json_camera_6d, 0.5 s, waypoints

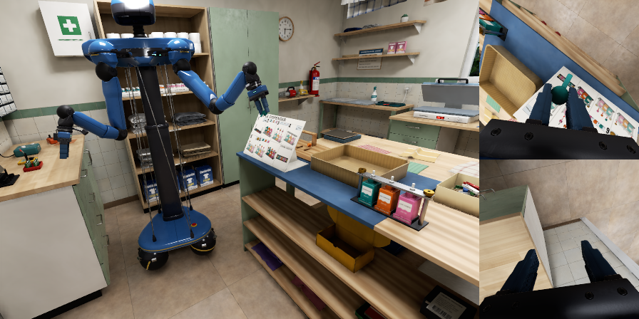R -908 -20 1213, -9 99 8, 51 11 -86, 69. L 127 -250 1211, 35 93 11, -73 19 66, 26. Base. Camera 555, -5 -93 -36
{"right": {"position": [-0.908, -0.020, 1.213], "rotation": [0.858, 0.039, 0.512, 0.505, 0.114, -0.855], "gripper": 0.069}, "left": {"position": [0.127, -0.250, 1.211], "rotation": [-0.591, 0.309, -0.746, -0.729, 0.193, 0.657], "gripper": 0.026}, "base": [0.000, 0.000, 0.000]}

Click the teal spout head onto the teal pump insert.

{"right": {"position": [-0.909, -0.018, 1.212], "rotation": [0.858, 0.038, 0.512, 0.505, 0.115, -0.855], "gripper": 0.069}, "left": {"position": [0.127, -0.249, 1.210], "rotation": [-0.590, 0.310, -0.745, -0.729, 0.192, 0.657], "gripper": 0.000}, "base": [0.063, 0.031, 0.005]}
